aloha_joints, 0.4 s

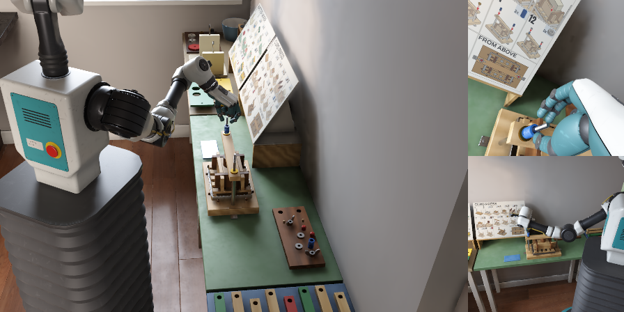R joints 45 -15 58 -49 -97 76, 596 -203 235, 0 -2 -100, 25 -97 2, 20, tips 15 29 124, 24 64 125, 6 65 125, -10 40 66, -22 39 60. Torso joints 440. Base. Camera -898 -841 1195, 76 31 -57, 40 -92 3
[0.788, -0.255, 1.017, -0.851, -1.696, 1.321, 0.21, 0.015, 0.029, 0.124, 0.024, 0.064, 0.125, 0.006, 0.065, 0.125, -0.010, 0.040, 0.066, -0.022, 0.039, 0.060, 0.440, 0.000, 0.000, 0.000]

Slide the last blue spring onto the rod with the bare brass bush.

[0.706, -0.157, 1.309, -0.799, -1.821, 1.154, 0.29, 0.015, 0.025, 0.124, 0.024, 0.068, 0.125, 0.006, 0.069, 0.125, -0.010, 0.040, 0.066, -0.021, 0.039, 0.060, 0.440, 0.000, 0.000, 0.000]
